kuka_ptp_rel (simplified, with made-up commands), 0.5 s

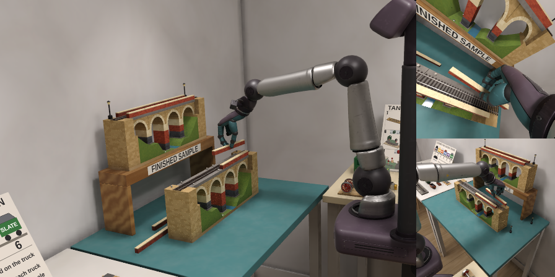R joints 13 11 5 89 -1 42 1, 584 -62 217, 0 0 -100, 99 -14 0, 7, tips 15 36 124, 23 58 125, 7 58 125, -10 43 56, -22 42 51. Torso joints 530. Camera -161 1477 643, 46 -86 -23, -88 -46 -6

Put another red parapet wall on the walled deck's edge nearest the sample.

PTP_REL {A1 -2.52, A2 0.69, A3 0.95, A4 2.69, A5 -1.28, A6 -3.68, A7 1.82}
GRIP(0.0)
